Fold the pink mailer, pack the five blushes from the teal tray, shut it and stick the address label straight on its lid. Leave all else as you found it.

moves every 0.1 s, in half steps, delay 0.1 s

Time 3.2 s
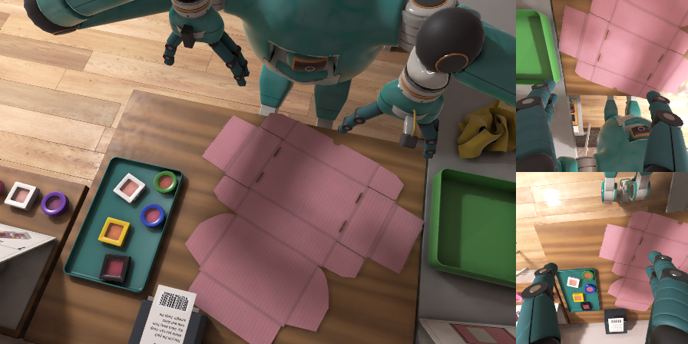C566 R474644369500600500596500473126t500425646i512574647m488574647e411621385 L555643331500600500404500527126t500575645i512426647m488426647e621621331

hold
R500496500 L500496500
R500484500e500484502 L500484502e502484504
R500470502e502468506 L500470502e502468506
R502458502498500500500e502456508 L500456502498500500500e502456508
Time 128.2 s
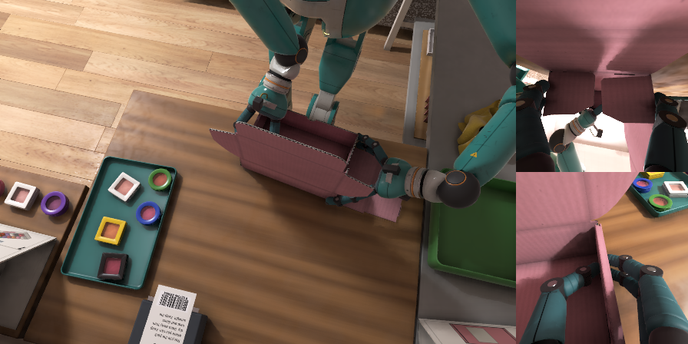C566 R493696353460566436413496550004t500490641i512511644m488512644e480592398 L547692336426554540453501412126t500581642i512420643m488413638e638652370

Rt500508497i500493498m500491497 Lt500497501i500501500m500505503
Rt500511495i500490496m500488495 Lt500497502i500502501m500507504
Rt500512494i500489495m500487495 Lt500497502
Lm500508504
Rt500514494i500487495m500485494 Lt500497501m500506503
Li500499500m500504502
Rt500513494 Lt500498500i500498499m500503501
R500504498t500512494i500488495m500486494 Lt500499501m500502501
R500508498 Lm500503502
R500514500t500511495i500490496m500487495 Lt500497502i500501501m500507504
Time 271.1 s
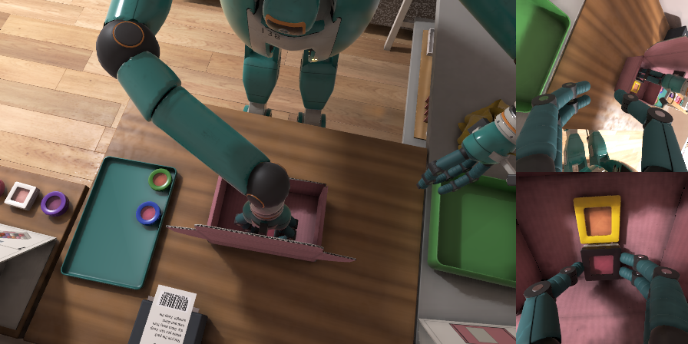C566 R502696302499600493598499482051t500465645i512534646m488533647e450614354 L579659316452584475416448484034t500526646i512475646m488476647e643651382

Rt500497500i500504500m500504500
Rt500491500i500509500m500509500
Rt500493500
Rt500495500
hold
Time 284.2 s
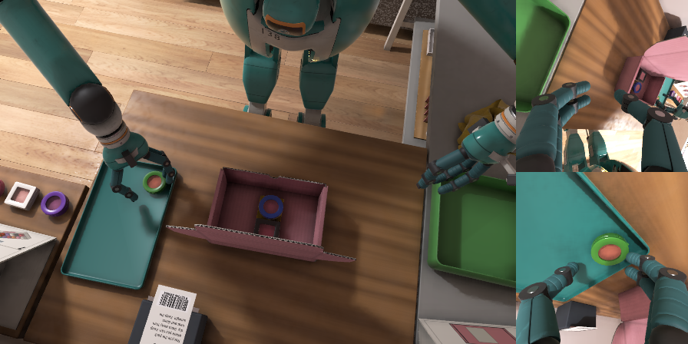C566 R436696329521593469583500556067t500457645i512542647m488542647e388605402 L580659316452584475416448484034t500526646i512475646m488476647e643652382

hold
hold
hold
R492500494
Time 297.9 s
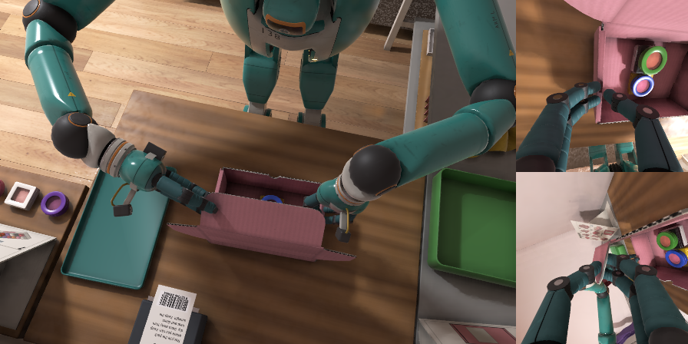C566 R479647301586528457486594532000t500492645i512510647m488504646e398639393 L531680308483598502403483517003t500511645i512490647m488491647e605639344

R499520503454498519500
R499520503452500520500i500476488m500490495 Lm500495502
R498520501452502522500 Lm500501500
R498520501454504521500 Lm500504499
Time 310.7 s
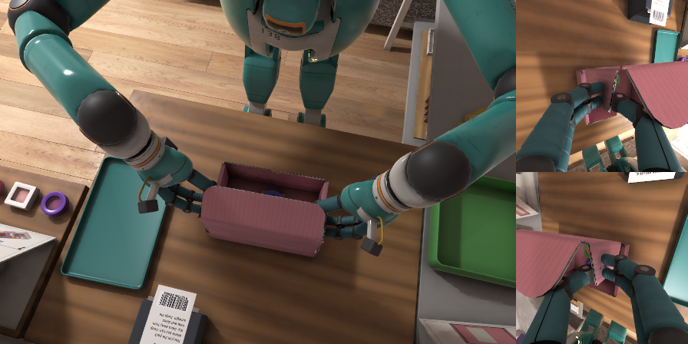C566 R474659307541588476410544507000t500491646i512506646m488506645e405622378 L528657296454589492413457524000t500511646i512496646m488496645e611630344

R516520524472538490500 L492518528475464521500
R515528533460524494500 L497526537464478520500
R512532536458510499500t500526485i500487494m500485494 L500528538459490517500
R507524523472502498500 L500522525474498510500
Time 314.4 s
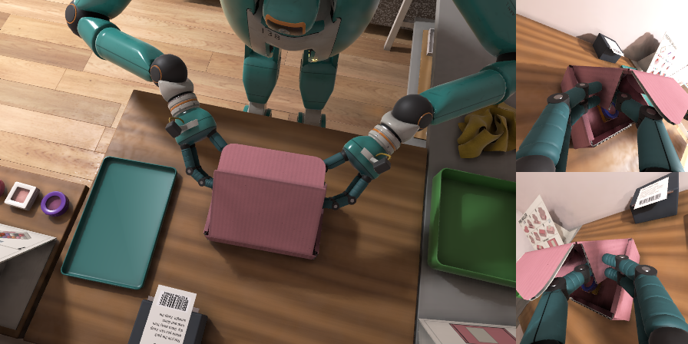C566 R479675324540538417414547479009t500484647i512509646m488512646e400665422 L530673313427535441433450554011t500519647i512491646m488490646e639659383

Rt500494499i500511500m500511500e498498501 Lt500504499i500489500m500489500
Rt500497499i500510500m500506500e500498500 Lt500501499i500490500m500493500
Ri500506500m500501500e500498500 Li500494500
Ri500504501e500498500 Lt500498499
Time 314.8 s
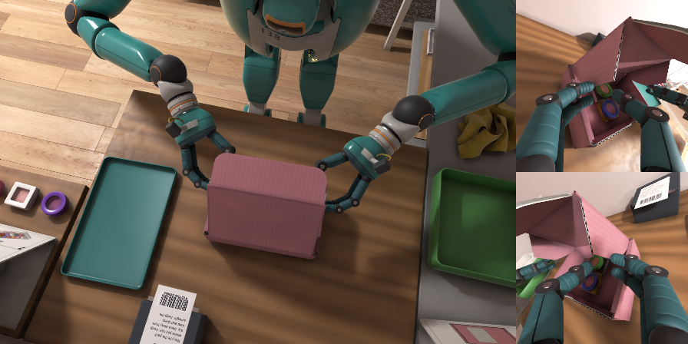C566 R479675324541537417414547479026t500478646i512521646m488521646e400665422 L530673313426535442433449554026t500523646i512479646m488480646e639659383

Ri500501501e500498500 Li500498501
Ri500498500e500498500 Lt500499500
Ri500497500e500498500 Li500500501
Ri500496500e500498500 Li500502500
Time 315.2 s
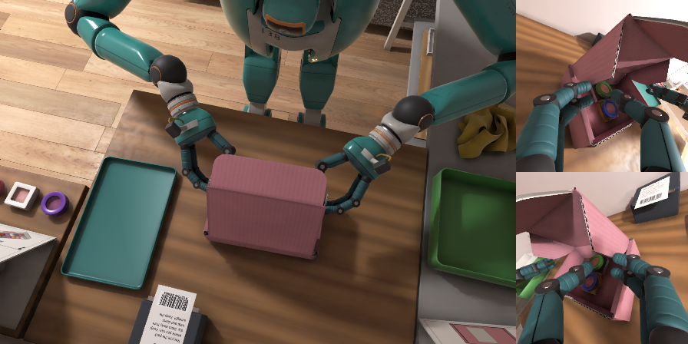C566 R479675324541537417414547479026t500478645i512523647m488520646e400665422 L530673313426535442433449554026t500521645i512476647m488480646e639659383

Re500498500
Ri500496499e500498500 Li500503500
R500500500 L500500500i500503500
R498500501504500499500 L502500499504500499500i500503500
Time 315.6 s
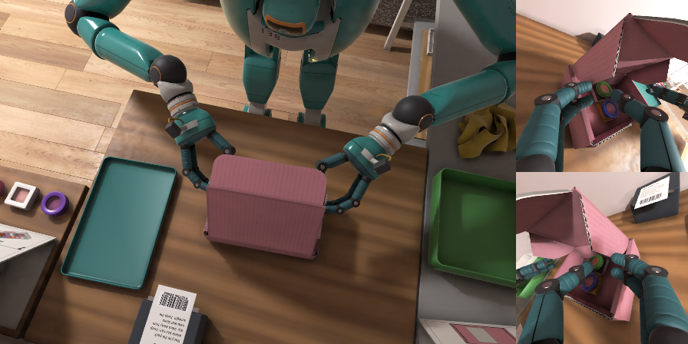C566 R479675324541537417414547479025t500478645i512521647m488520646e400665422 L530673313427535442433449554025t500521646i512478647m488480646e639659383

R496498501512500498500i500497499e497494490 L504498499510500499500i500503500
R494494500518500496500e495488485 L505494496518500496500i500503499
R492494501520500496500 L507496496522500495500
R494494500516500497500i500499500 L508494498518500496500
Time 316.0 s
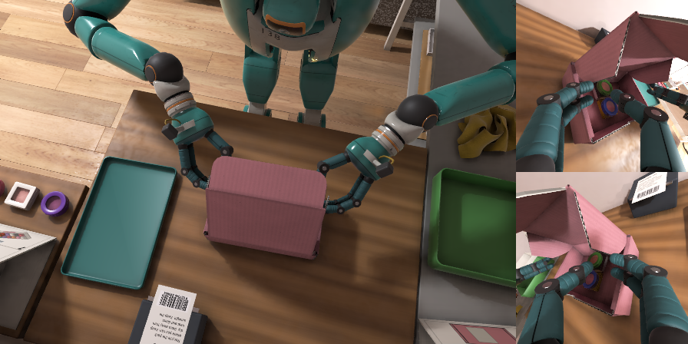C566 R478674324541544420415550484024t500478645i512519646m488520646e400664421 L531672313427541445432446549024t500521646i512480647m488480646e640655380

R496498499510500499500i500501500
Li500499500
R500500500
hold
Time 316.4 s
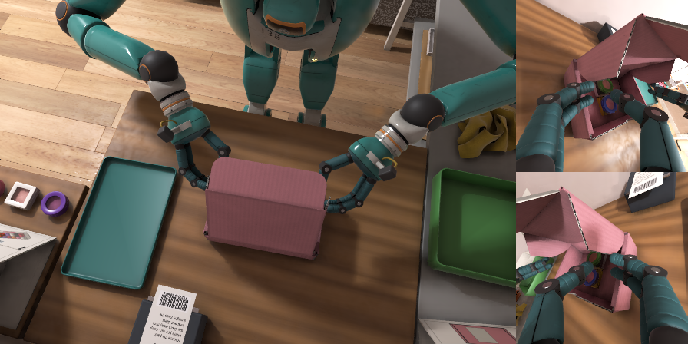C566 R477674324542549423416552487024t500478645i512519646m488520646e398660418 L531672313428545448431444546024t500521646i512481646m488480646e641651378

R489498506t500493500i500508500m500507500 L513500500t500507500i500493500m500494500
R458496520t500485500i500516500m500516500 L545496502t500515500i500484500m500485500
R434490530504500501500t500478500i500523500m500523500 L569486505506498500500t500518500i500481500m500482500
R428484525514500506500t500475500i500526500m500526500 L568472508520490496500
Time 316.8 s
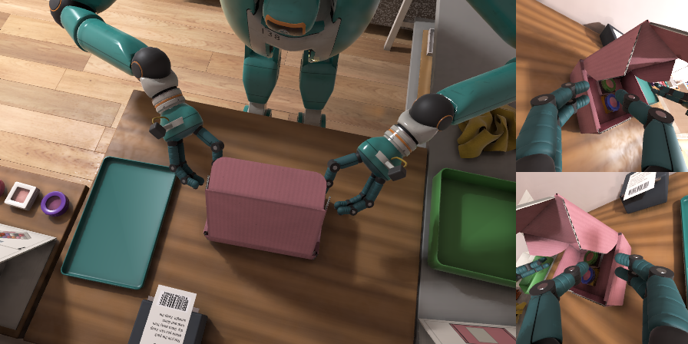C566 R471673327542549423415552487044t500468646i512530646m488530647e395658422 L538671313428545448431443546043t500531646i512471647m488471647e644647380

R437476512529498512500t500475500i500527500m500527500 L551462507536482493500i500493500
R446470496546498519500t500476500i500521500m500525500 L529454505548476491500e508422472
R455468483557500522500t500485500i500516500 L516448505554472491500
R461468469560500523500t500490500i500511500m500509500 L510448505556470491500
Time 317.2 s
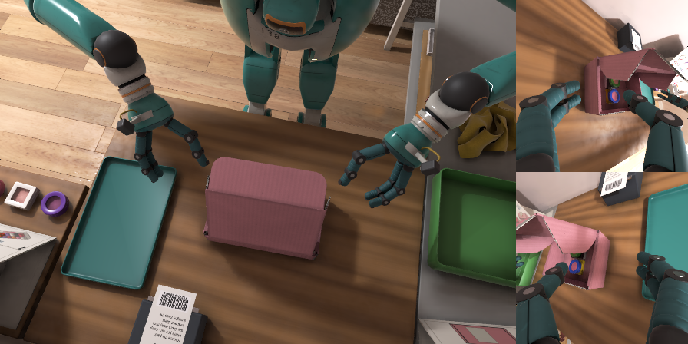C566 R457668329535571439410544499107t500437646i512560647m488563647e385635421 L547663315438563453424438518062t500540646i512461647m488461646e650630380

R470476451558500523500t500494499m500503499 L503448503555470489500
R479488421550500524500i500502500 L491446499553468489500
R487502399543500522500t500499500 L481448493549466490500
R492508396536500520500 L469454489544464492500
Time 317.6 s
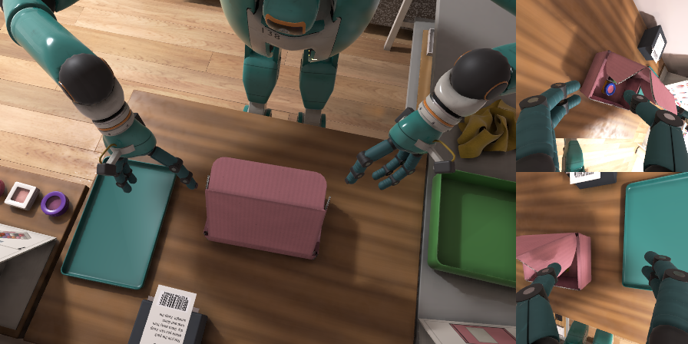C566 R451665316521593471404526514121t500430645i512568647m488567646e393627395 L547652316452582470420445476063t500540646i512461647m488461646e643622367

R500512403529502518500t500501500 L462458485539462492500
R533520418524502517500 L449458479539458490500
R568530432522502516500 L436454472539454490500
R592536447517500513500 L429454470539452490500
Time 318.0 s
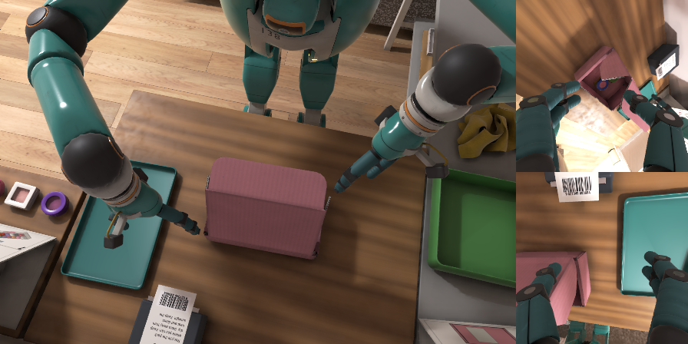C566 R454668298509599494402510519120t500431646i512568647m488568646e414623370 L538643313465592484430463439063t500540646i512461647m488461646e627618350

R601540461514500510500 L429456470536450488500
R592548473511500509500 L424468474536452486500
R577558484506502506500 L419484478534456487500e387458469
R553568494503502503500 L417506485527462487500e397460480
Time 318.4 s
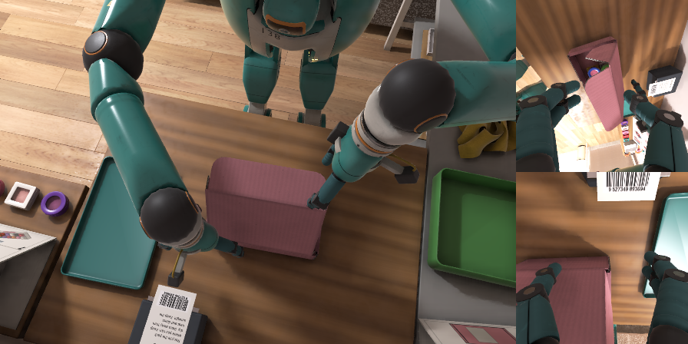C566 R474677290502600505402501519120t500431645i512568647m488568646e440622357 L523635308476597501455490411063t500540646i512461647m488461646e601610338

R532568502 L419520488523468486500e400476490
R519548513 L420528492521472487500
R509528522 L424530493520476489500
R503510516 L450518495511484494500
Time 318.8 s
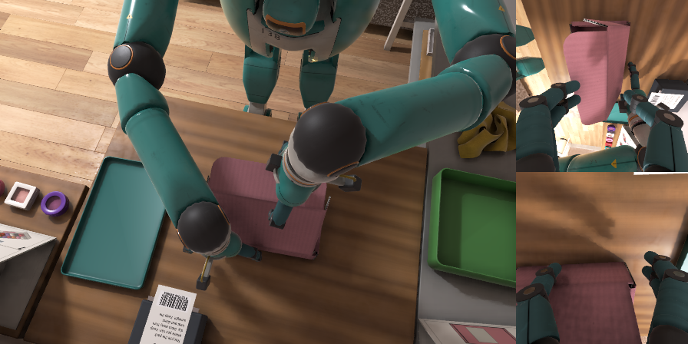C566 R480689292501600506402500520120t500431645i512568647m488568646e448628356 L505639306484598515477511403063t500540646i512461647m488461646e578605335

R500504506 L482506497
R503500501 L501500497
hold
L500500500500500500500
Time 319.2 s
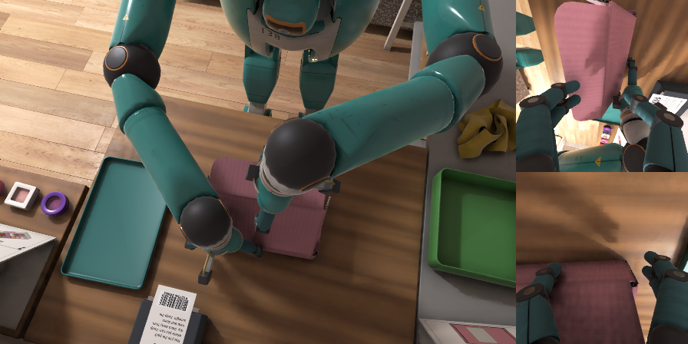C566 R481690293501600505402500520120t500431645i512568647m488568646e446630357 L501640305485597517482514403063t500540646i512461647m488461646e570604336

hold
L500502500
L504520507
L507542515
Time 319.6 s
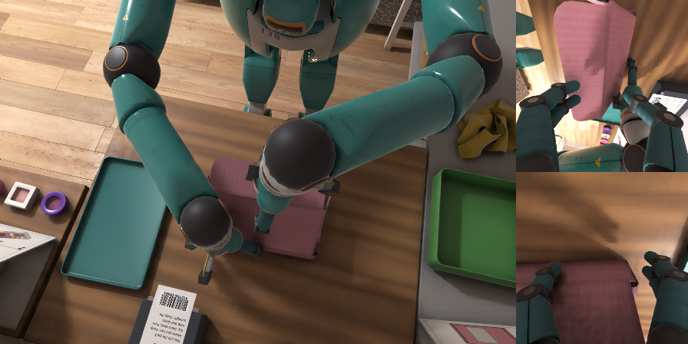C566 R481690293501600505402500520120t500431645i512568647m488568646e446630357 L501641305485597517482514403063t500540646i512461647m488461646e570604336

L509548527
L507544536
L508542539
L508546537
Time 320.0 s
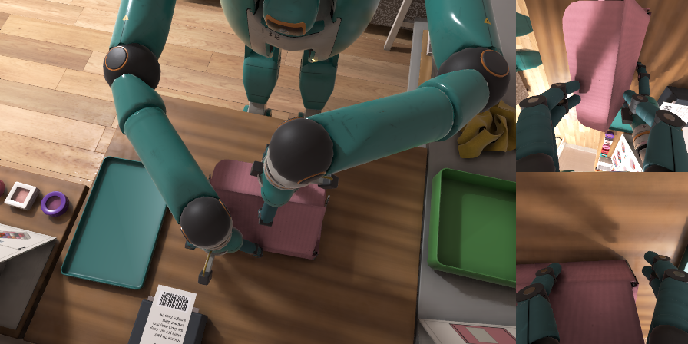C566 R481690293501600505402500520120t500431645i512568647m488568646e446630357 L503651311485598517482514403063t500540646i512461646m488461646e576611335

L507548534
L505552530500500500500
L504552524488500502500
L502548520476502504500t500498500
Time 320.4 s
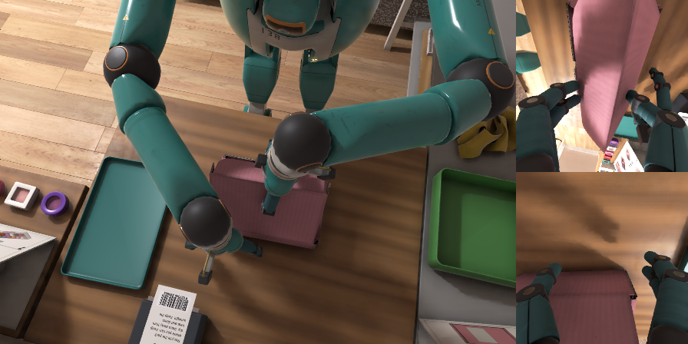C566 R481690293501600505402500520120t500431645i512568647m488568646e446630357 L504660317485598515482512402067t500544646i512459646m488461646e581617335

L503546516472502505500t500494500i500504500m500504500
L503542510472500505500t500491500i500506500m500507500
L501540504474500504500m500507500
L501538502477500505500t500490499
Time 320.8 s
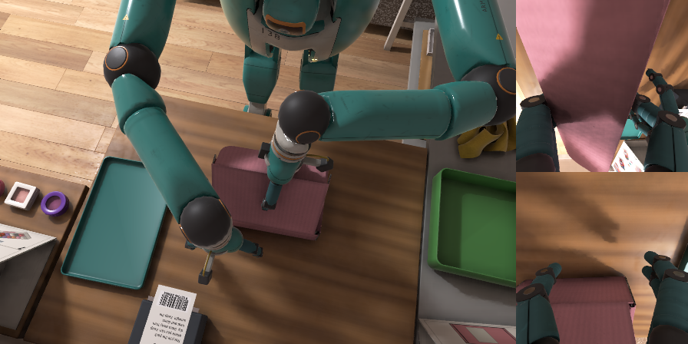C566 R481690293501600505402500520120t500431645i512568647m488568646e446630357 L504668319481598493482490402063t500543646i512463646m488463646e588621336

L501538502478500505500t500489498i500506499m500506499
L501540508484502503500t500491499i500504499m500503499
L501530508492502501500t500493500i500501500m500501500
L502520506t500495501i500497501m500498501
